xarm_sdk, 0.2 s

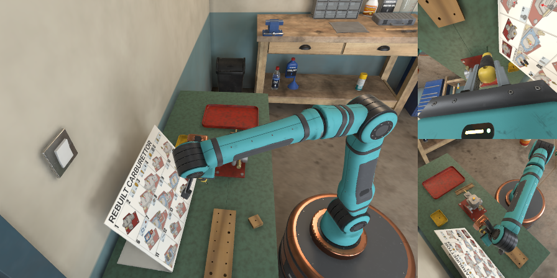R 630 327 173, 14 -48 -87, 96 28 0, 31. Camera 337 846 871, 33 -67 -66, -91 -41 -4
arm.set_servo_cartesian([630.3, 326.9, 173.1, -179.8, 29.8, 106.5])
arm.set_gripper_position(239)

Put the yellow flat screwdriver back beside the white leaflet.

arm.set_servo_cartesian([629.9, 328.7, 160.6, -179.7, 30.3, 106.5])
arm.set_gripper_position(168)
